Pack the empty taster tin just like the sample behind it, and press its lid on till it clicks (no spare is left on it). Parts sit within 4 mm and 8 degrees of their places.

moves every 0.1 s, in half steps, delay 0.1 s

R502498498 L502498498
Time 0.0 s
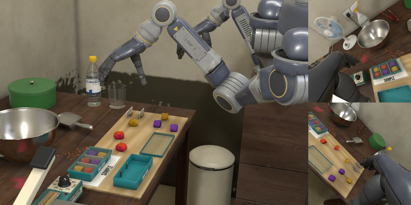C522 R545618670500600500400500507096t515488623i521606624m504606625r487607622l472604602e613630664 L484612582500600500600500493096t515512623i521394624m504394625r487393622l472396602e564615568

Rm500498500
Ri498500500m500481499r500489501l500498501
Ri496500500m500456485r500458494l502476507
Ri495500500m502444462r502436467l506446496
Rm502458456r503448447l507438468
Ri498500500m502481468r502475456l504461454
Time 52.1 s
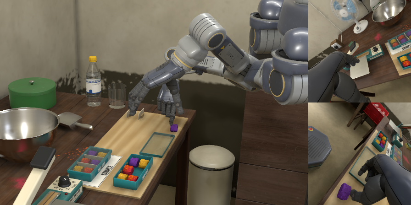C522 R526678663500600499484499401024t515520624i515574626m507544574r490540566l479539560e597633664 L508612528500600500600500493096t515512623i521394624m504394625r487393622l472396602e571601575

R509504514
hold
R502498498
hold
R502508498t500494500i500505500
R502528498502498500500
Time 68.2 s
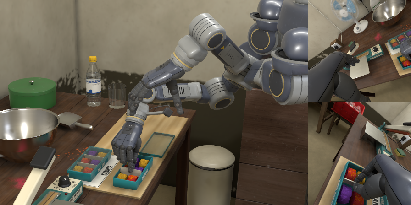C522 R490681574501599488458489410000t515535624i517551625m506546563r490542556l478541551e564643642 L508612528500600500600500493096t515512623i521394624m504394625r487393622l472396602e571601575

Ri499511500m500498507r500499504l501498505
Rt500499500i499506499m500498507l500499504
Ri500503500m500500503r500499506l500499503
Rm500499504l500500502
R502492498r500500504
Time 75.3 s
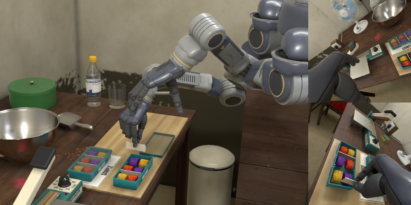C522 R493673595497600492452492413000t515539624i518551626m507545563r490542556l478542551e573643649 L508612528500600500600500493096t515512623i521394624m504394625r487393622l472396602e571601575

R506506454498482502500e478496493
hold
hold
R502498500
hold
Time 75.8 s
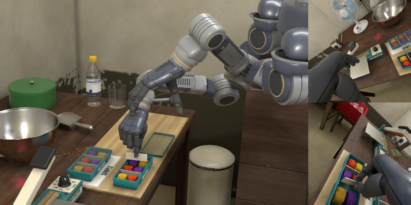C522 R494674587497600491462491408000t515539624i518551626m507545563r490542556l478542551e570642648 L508612528500600500600500493096t515512623i521394624m504394625r487393622l472396602e571601575

R502500498498502500500t503511496r500501499
R502508500496512501500
R502516502496522501500
R502518500498516500500
R502516498498508502500
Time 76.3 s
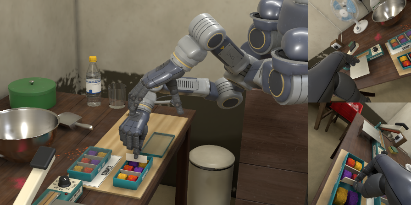C522 R494677587496599489453488412000t516540624i518551626m507545563r490543556l478542551e575646645 L508612528500600500600500493096t515512623i521394624m504394625r487393622l472396602e571601575

R502516498
R502516498
R502512500
R502508500
R502504498
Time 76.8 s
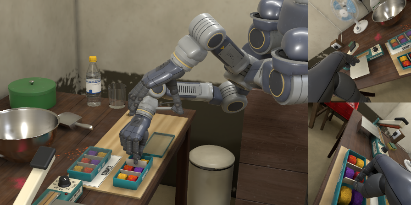C522 R493681587495599488452487413000t516540624i518551626m507545563r490543556l478542551e577647644 L508612528500600500600500493096t515512623i521394624m504394625r487393622l472396602e571601575

hold
hold
Rt503510497
Rt501505499i500495499
Rt500499500i500501500
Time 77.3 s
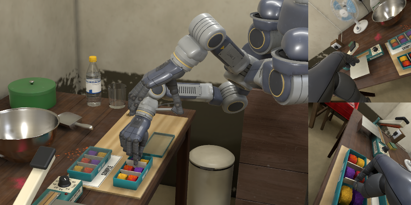C522 R493681587495599488452487413000t516539624i517552626m507545563r490543556l478542551e577647643 L508612528500600500600500493096t515512623i521394624m504394625r487393622l472396602e571601575

Rt500499500i500502500
R502496500t500498499i500503500
Rt501497499i500506500
R502498498t500495500i498514501m500499503r500498502l500499502
Rt500495500i498511499m500499507r500499504l501498503
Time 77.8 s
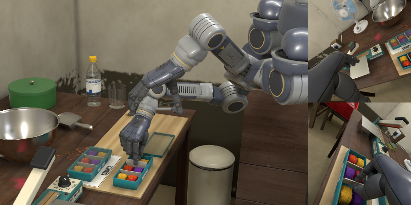C522 R493681587495599488452487413001t516535624i517556626m507545563r490542556l478541551e577647644 L508612528500600500600500493096t515512623i521394624m504394625r487393622l472396602e571601575

Rt500499500i499505499m500497505r500497505l501498505
Rt500501500i499499499m500500506r500499506l500499503
Rm500500505
Rm500501504r500500504l500500502
hold
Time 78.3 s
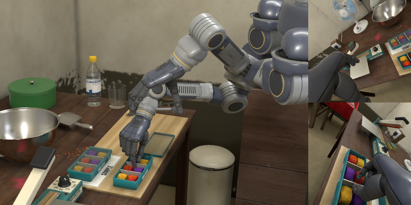C522 R493681587495599488452487413004t515533624i516561625m507543573r490540564l478539556e577647644 L508612528500600500600500493096t515512623i521394624m504394625r487393622l472396602e571601575

R502490500m500500502r500500502
R502476500l500500502
R502462498r500500501
R502452498
R507458515502510498500l501500501
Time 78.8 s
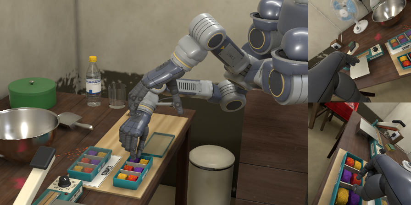C522 R493674587495599488452487413003t515533624i516560625m507543575r490540566l478539559e575645645 L508612528500600500600500493096t515512623i521394624m504394625r487393622l472396602e571601575

R517470539502526498500
R526482558501540496500e558518495
R530490567503550495500e569524480
R531496573503556495500e571530461
R531500573503558495500
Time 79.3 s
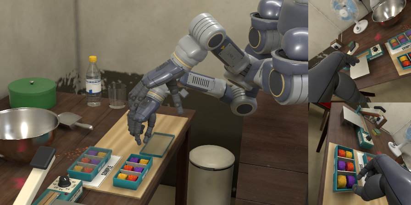C522 R500669603494600492422491438003t515533624i516560625m507543575r490540566l479539559e590651640 L508612528500600500600500493096t515512623i521394624m504394625r487393622l472396602e571601575

R529504571505558493500
R529508571505558493500
R529514571505556495500
R529516571503556495500e508518355
R525520562503558495500e487506347
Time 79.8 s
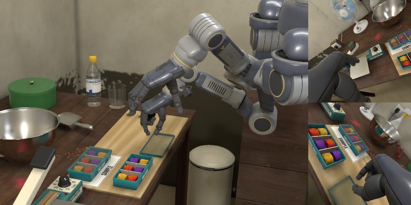C522 R507672624496600497401495489003t515533624i516560625m507543575r490540566l479539559e600658612 L508612528500600500600500493096t515512623i521394624m504394625r487393622l472396602e571601575

R523526548505558493500e489496381
R520530534505548493500
R512526526505536495500
R507520513503522497500
hold
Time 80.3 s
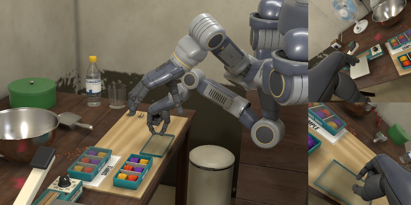C522 R511678633500600500404500528003t515533624i516560625m507543575r490540566l479539559e598656591 L508612528500600500600500493096t515512623i521394624m504394625r487393622l472396602e571601575

R504502499500502500500
hold
R502498498
Rt500498501i500503501m499500501
Rt499488502i499515503m499501512
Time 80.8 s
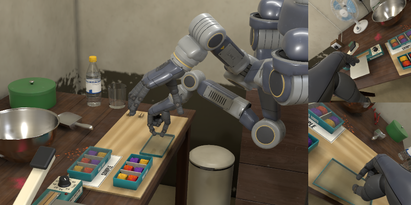C522 R511679633500600500404500529004t515533624i516561625m507543575r490540566l479539559e598656590 L508612528500600500600500493096t515512623i521394624m504394625r487393622l472396602e571601575

Rt499472502i501527502m498516535
Rt500462499i507535500m499546547
Rt501465497i508531497m499559537
Rm502542516
Ri503508498m502524502
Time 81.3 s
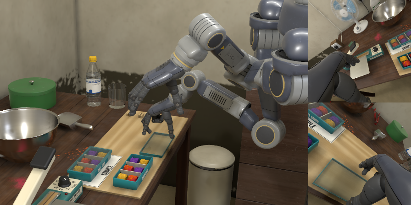C522 R511679633500600500404500529095t515490624i522602625m505597626r490540566l479539559e598656590 L508612528500600500600500493096t515512623i521394624m504394625r487393622l472396602e571601575

Rm501510499
hold
Rt499504501i500498500m500500499
R502512498t499507502i500497501m500499500
R502530500t500511503i500495502m500496501r500500498l500500499
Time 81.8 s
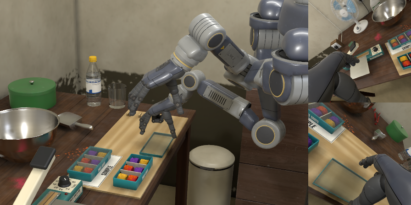C522 R511680633500600500404500529096t515491624i523603625m506605625r490540566l479539559e598656590 L508612528500600500600500493096t515512623i521394624m504394625r487393622l472396602e571601575

R502536500t500503501i500497501m500498501r499500500l500499500
R502532498t500499500i500499500m500497500r500500501
R502522498t500496499i500503499r500500501l500500501
R502512500i501506498
R502504500
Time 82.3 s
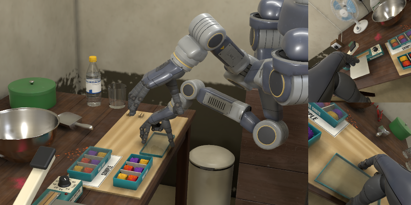C522 R511687633500600500404500529093t515493625i523600626m506601625r490540566l479539560e599655585 L508612528500600500600500493096t515512623i521394624m504394625r487393622l472396602e571601575

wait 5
R502500500
hold
hold
R502498500i500502499m500499500
Rt500509500i500495499m500491500
Rt500511500i500493499m500488500
Rt500511500m500488500
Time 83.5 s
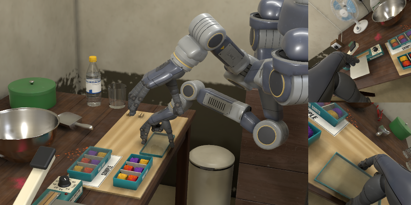C522 R511688633500600500404500529080t515499625i524594626m506594625r490540566l479539560e599654585 L508612528500600500600500493096t515512623i521394624m504394625r487393622l472396602e571601575

Rt500502500i500492499m501500500
Rt500504501i500501501m500498500r500500499l500500499
Rt500510501i500500501m500496500r500500497l500500497
Rt501516501i499498501m500493500l501500497
Rt500514501i499495501r500500497
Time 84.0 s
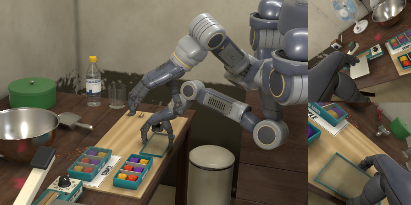C522 R511688633500600500404500529078t515501625i524594626m506593625r490540564l479539557e599654585 L508612528500600500600500493096t515512623i521394624m504394625r487393622l472396602e571601575

R502492498i500494500m500491499r500500497l501501497
R502484498
R502472500r500500497
R502460500m500492500r500500497l500500498e497506521
R495452479500500498500e497508531
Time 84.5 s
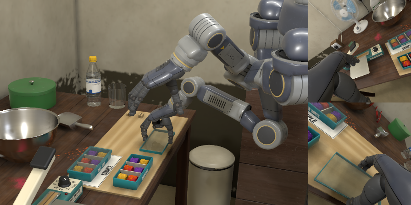C522 R511682633500600500404500529077t515501625i524593626m506592625r490540560l479540554e598655588 L508612528500600500600500493096t515512623i521394624m504394625r487393622l472396602e571601575

R482448447t500514501r500501497l500500498e504516573
R473454426497500497500e509518637
R473470418495500495500e490506679
R473484418r499501499l500501499
R461482402495500497500
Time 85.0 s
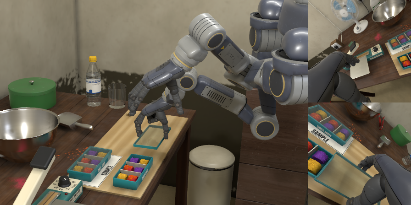C522 R505672615503600498404504529077t515501625i524593626m506593625r490541557l479540552e596657621 L508612528500600500600500493096t515512623i521394624m504394625r487393622l472396602e571601575

R460486396495502495500
R460494390495502495500t500514500r500502499l500501499
R460500390495500497500
R467506403495498497500e413474495
R477510425495500497500e436478490
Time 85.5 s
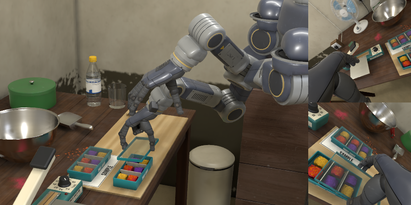C522 R493672587508600494405509529077t515501625i524593626m506593625r490543556l478542551e568649632 L508612528500600500600500493096t515512623i521394624m504394625r487393622l472396602e571601575

R487510454496500499500
R496504481
R501500496
hold
hold
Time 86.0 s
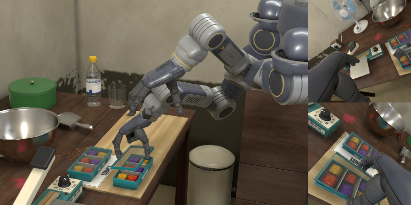C522 R491673581508599492405510529077t515501625i524593626m506593625r490543556l478542551e564648630 L508612528500600500600500493096t515512623i521394624m504394625r487393622l472396602e571601575

hold
R500514500502500500500
R500530500503498497500
R500528500
R502518500502500500500
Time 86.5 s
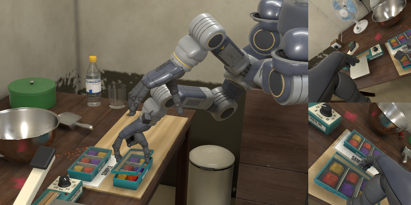C522 R491678582510599494405511529077t515501625i524593626m506593625r490543556l478542551e565649630 L508612528500600500600500493096t515512623i521394624m504394625r487393622l472396602e571601575

R502510498
R502506498
R503502497
R505500495
R506498490
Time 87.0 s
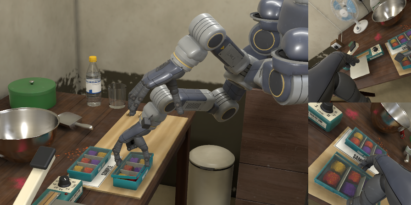C522 R491680581510599495405511529077t515501625i524593626m506593625r490543556l478542551e566649629 L508612528500600500600500493096t515512623i521394624m504394625r487393622l472396602e571601575

R506500490
R505502495503500505500
R505504495508500508500
R505504495509500510500
R505504495509500510500t501513501
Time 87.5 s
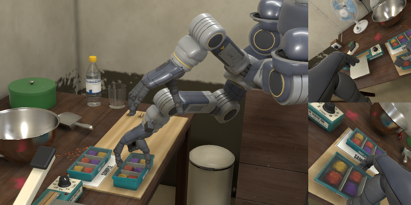C522 R492681580505600499405505529077t515501625i524593626m506593625r490543556l478542551e567650628 L508612528500600500600500493096t515512623i521394624m504394625r487393622l472396602e571601575

R503504497506500507500
R504502499503500503500
R502502500
hold
hold
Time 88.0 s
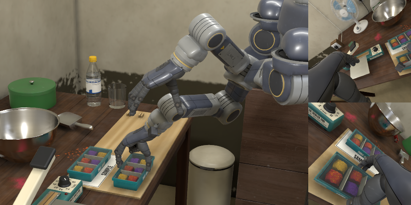C522 R492682580501600502404501529077t516501625i524593626m506593625r490543556l478542551e568651628 L508612528500600500600500493096t515512623i521394624m504394625r487393622l472396602e571601575

hold
Rt500507501i500497501m500496500
Rt500501500i500500501m500499500
Rt500499500i500502500m500502500
Rt500497500i500503500m500503500
Rt500496500i500504499m500504500
Rt500497500i500503500
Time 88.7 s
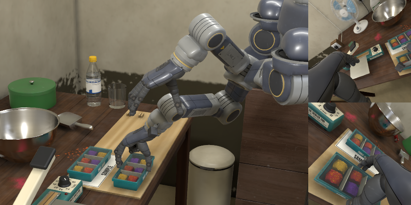C522 R492682580501600502404501529083t515498625i524596626m506595625r490543556l478542551e568651628 L508612528500600500600500493096t515512623i521394624m504394625r487393622l472396602e571601575

Ri500502500m500503500r500499502l500499501
Rt500499500m500502500r500498506l501498505
R502496500i500501500r500499504l500498504
R502490500t500499500r500499503l501498506
R502484498r500498504
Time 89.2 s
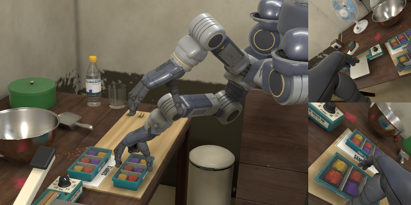C522 R492681580501600502404501530089t515495625i524599626m507599626r490541561l478539555e568651628 L508612528500600500600500493096t515512623i521394624m504394625r487393622l472396602e571601575

R502480498498500502500l501500504
R502484500497500503500l500500502
Rr500500502
R502498500
Rr500501501
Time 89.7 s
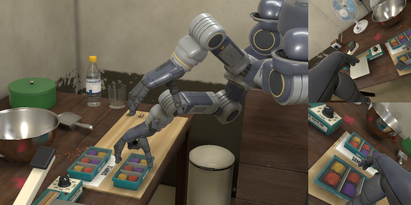C522 R492678580500600500404500530090t515495625i524599626m507599626r490540565l478539559e568650628 L508612528500600500600500493096t515512623i521394624m504394625r487393622l472396602e571601575

Rr500501501
Rt500507500i500493500m500492500
Rt500510500i500489500m500489500
Rt500510500m500489500
Rt500509499i500491499m500488499
Rt500509500i500490500m500495500
Rt500508500i500496500m500495500
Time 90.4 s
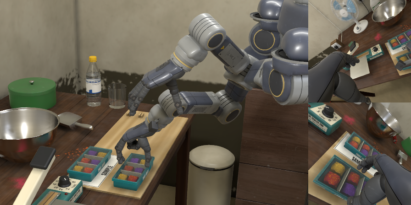C522 R492678580500600500404500530063t515507625i524586625m506584625r490540566l478539559e568650628 L508612528500600500600500493096t515512623i521394624m504394625r487393622l472396602e571601575

Rt500503500i500496500m500497500
Rt500502500
Rt500507499i499494499m500495499r500500499
Rt499501500i500499500m500499500r499500500
R502500498t500509499i499495500m500495500r500500499l501500499
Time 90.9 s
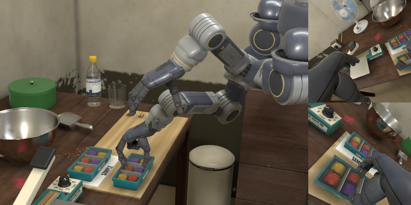C522 R492678580500600500404500530048t515516624i524578625m506579625r490540566l478539559e568650628 L508612528500600500600500493096t515512623i521394624m504394625r487393622l472396602e571601575

R501504496t500497500i500502500m500502500r500500501l501500500
R502508498m500502500e497498503
R502510498l500500501
R502510500
R504514499t500499500
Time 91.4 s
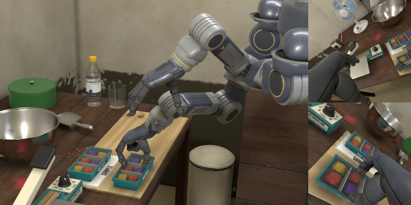C522 R492679580500600500404500530050t515515624i524579625m506579625r490540566l479539560e568650629 L508612528500600500600500493096t515512623i521394624m504394625r487393622l472396602e571601575

R504520499
R503524497i500500501
R503526497m500501501
R503526497t500499501
R504528499i501501500m500501501
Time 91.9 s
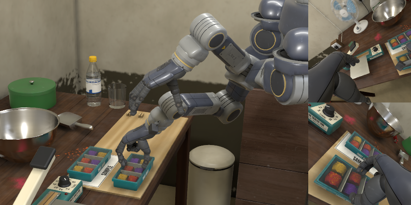C522 R492680580499600499404499530051t515514624i523579625m506579625r490540566l479539560e568650628 L509612528500600500600500493096t515512623i521394624m504394625r487393622l472396602e571601575

Ri501502500
R506524499
R505518497m500502501
R503512497i501503501
R504504499
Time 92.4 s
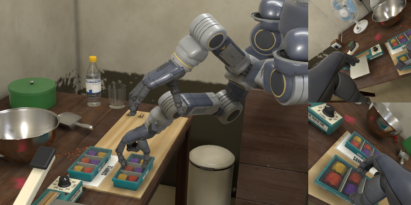C522 R492680580500600500404500530050t515514624i524579625m506579625r490540566l479539560e568650628 L508612528500600500600500493096t515512623i521394624m504394625r487393622l472396602e571601575

R506498499m500502501
R503490497i501503500
R502482498
R502476500t500501500i499499500m500499500
R504478499i499498500
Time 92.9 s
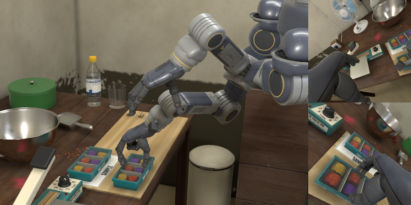C522 R492677579500600500404500530053t515513625i525582626m506581626r490540566l479539560e567650628 L508612528500600500600500493096t515512623i521394624m504394625r487393622l472396602e571601575

hold
Rm500499499
hold
hold
hold
R502476502t500496499i500504499m500505500
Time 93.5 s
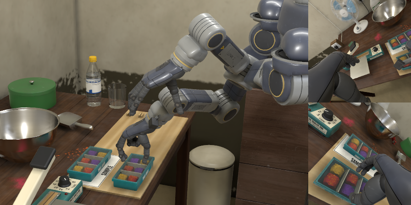C522 R492675579500600500404500530051t515514625i524580626m506579625r490540566l479539560e566650628 L508612528500600500600500493096t515512623i521394624m504394625r487393622l472396602e571601575

R504452507t500487499i500512499m500513500e476486510
R509434522t500479500i500520500m500520501e477484516
R517426539t500478499i500521499m500522500e488488519
R525428556e503492524
R530436569e515496529
